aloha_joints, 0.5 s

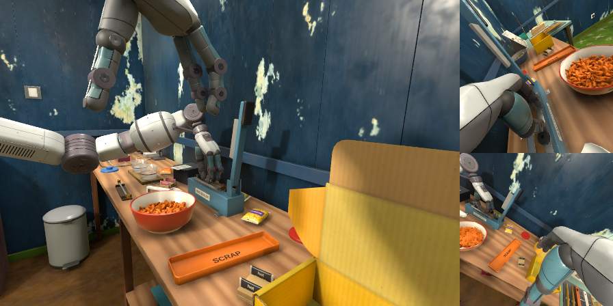R joints 112 78 -42 130 82 -95 47, 577 -353 359, 0 0 -100, 100 0 0, 119, tips 21 -14 152, 30 130 154, 6 130 155. L joints 98 17 -36 64 76 -91 -55, 901 68 101, 0 -1 -100, -8 100 -1, 29, tips 22 -34 153, 33 -84 155, 9 -83 154. Torso joints 309. Base. Camera 472 -652 345, 58 79 -18, 81 -59 2
[1.704, 0.303, -0.634, 1.109, 1.322, -1.597, -0.952, 0.24, 0.022, -0.034, 0.153, 0.033, -0.084, 0.155, 0.009, -0.083, 0.154, 1.946, 1.358, -0.737, 2.265, 1.424, -1.651, 0.828, 1.00, 0.021, -0.014, 0.152, 0.030, 0.130, 0.154, 0.006, 0.130, 0.155, 0.309, 0.000, 0.000, 0.000]

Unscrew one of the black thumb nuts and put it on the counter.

[1.823, 0.239, -0.668, 0.817, 1.406, -1.779, -1.389, 0.26, 0.022, -0.033, 0.153, 0.034, -0.084, 0.155, 0.009, -0.083, 0.154, 1.946, 1.358, -0.737, 2.265, 1.425, -1.651, 0.829, 1.00, 0.021, -0.014, 0.152, 0.030, 0.130, 0.154, 0.006, 0.130, 0.155, 0.309, 0.000, 0.000, 0.000]
